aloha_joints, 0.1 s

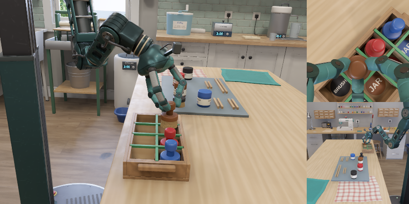R joints 77 18 106 44 -79 107, 284 -477 994, 22 -48 -85, -97 2 -26, 23, tips 0 -21 152, 18 10 152, -15 9 152. Torso joints 734. Base. Camera 35 -1094 1251, 30 89 -35, 95 -30 4
[1.343, 0.312, 1.851, 0.767, -1.384, 1.873, 0.15, 0.000, -0.021, 0.152, 0.018, 0.010, 0.152, -0.015, 0.009, 0.152, 0.734, 0.000, 0.000, 0.000]

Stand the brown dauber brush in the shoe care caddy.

[1.340, 0.298, 1.842, 0.769, -1.366, 1.858, 0.05, 0.000, -0.011, 0.148, 0.007, 0.000, 0.146, -0.006, 0.003, 0.148, 0.734, 0.000, 0.000, 0.000]
